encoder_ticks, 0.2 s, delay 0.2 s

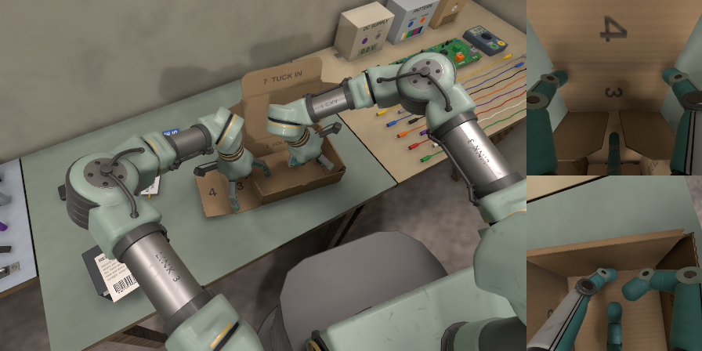R joints 102 4 -122 83 -115 108 77, 507 -107 35, -2 -49 -87, -78 55 -29, 12, tips 0 -4 149, 16 10 108, -16 10 108. L joints 103 27 -119 94 -96 71 70, 518 119 20, -1 -11 -99, 87 48 -6, 134, tips 0 76 147, 63 -39 147, -65 -38 146. Torso joints 260. Base. Camera 93 215 763, 49 -18 -85, -34 -94 1
3213,2094,654,2994,743,3279,2926,12,0,-4,149,16,10,108,-16,10,108,3214,2352,690,3118,960,2860,2843,134,0,76,147,63,-39,147,-65,-38,146,260,0,0,2048

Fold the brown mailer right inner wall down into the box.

3243,2102,647,3008,768,3259,2740,32,0,-35,157,17,10,108,-16,9,108,3264,2377,709,3146,991,2890,2820,106,0,63,147,50,-29,146,-50,-29,146,260,0,0,2048
